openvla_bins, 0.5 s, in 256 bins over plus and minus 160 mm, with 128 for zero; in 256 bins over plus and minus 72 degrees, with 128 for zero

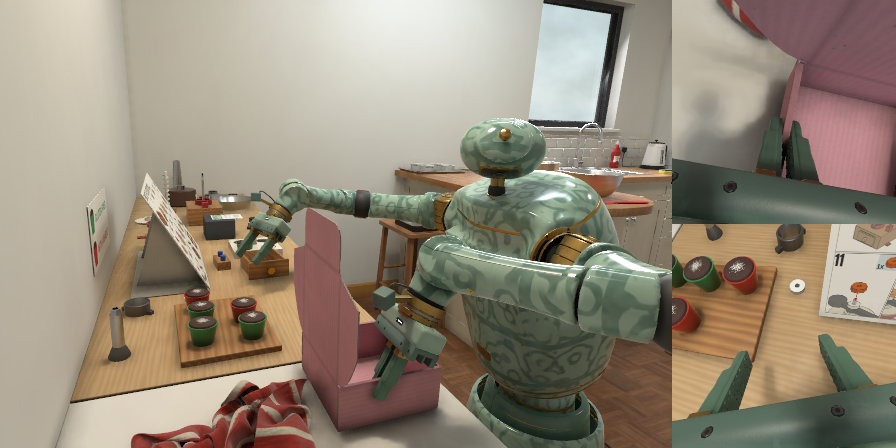R -230 84 1142, -54 79 -30, -68 -20 71, 70. L 64 247 654, -46 89 4, -36 -22 91, 6. Base. Camera 448, 3 -97 -23

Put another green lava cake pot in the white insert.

150 149 39 128 114 124 170 128 128 128 128 128 128 15 128 128 128
